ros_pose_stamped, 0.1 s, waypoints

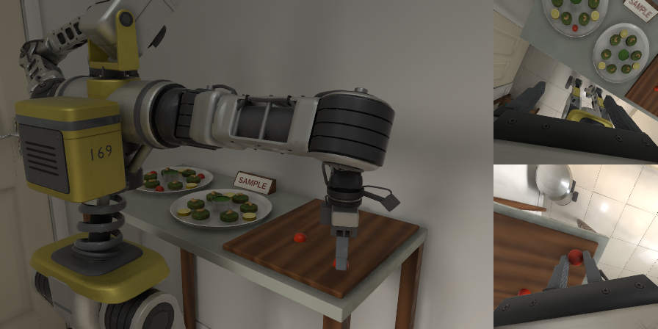R 225 -415 59, -1 -1 -100, -92 -39 1, 28. L 218 218 332, 14 3 -99, 20 -98 0, 110. Base. Camera -491 -678 462, 79 54 -27, 56 -83 0
right_pose: {position: {x: 0.2249, y: -0.4148, z: 0.0589}, orientation: {x: 0.834, y: -0.551, z: -0.001, w: 0.004}}
right_gripper: {position: 0.0280}
left_pose: {position: {x: 0.2182, y: 0.2176, z: 0.3317}, orientation: {x: -0.992, y: -0.101, z: -0.073, w: 0.007}}
left_gripper: {position: 0.1100}
base: {forward: 0.0000, left: 0.0000, turn_left: 0.000}

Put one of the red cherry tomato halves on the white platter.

right_pose: {position: {x: 0.2280, y: -0.4058, z: 0.0657}, orientation: {x: 0.835, y: -0.551, z: -0.001, w: 0.004}}
right_gripper: {position: 0.0269}
left_pose: {position: {x: 0.2179, y: 0.2177, z: 0.3318}, orientation: {x: -0.992, y: -0.101, z: -0.073, w: 0.007}}
base: {forward: -0.0001, left: 0.0001, turn_left: 0.000}
